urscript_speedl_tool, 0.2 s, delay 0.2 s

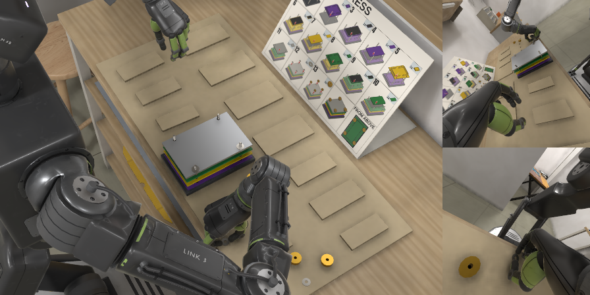R 1 1190 591, 0 100 0, -93 0 -37, 5, tips 18 32 106, 18 59 107, 6 43 74, -10 40 66, -21 39 59. L -135 1063 1060, 1 100 0, -72 1 70, 30, tips 15 -25 125, 24 -69 126, 6 -70 126, -10 -40 66, -21 -39 60. Base. Camera 1191, 0 81 58, 100 0 0

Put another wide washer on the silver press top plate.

speedl(in_tool([0.001, -0.001, -0.032, 0.00, 0.00, 0.00]), a=5) # right
rq_move(255) # right
set_thumb([0.000, -0.002, -0.005]) # right
set_index([0.000, 0.000, 0.000]) # right
set_middle([0.000, 0.000, -0.012]) # right
set_ring([0.000, -0.001, -0.012]) # right
set_little([0.003, 0.000, -0.006]) # right
speedl(in_tool([0.000, 0.000, 0.000, 0.00, 0.00, 0.00]), a=5) # left
rq_move(177) # left
set_thumb([0.000, 0.000, 0.000]) # left
set_index([0.000, 0.000, 0.000]) # left
set_middle([0.000, 0.000, 0.000]) # left
set_ring([0.000, 0.000, 0.000]) # left
set_little([0.000, 0.000, 0.000]) # left
set_base([0.000, 0.000, 0.00])
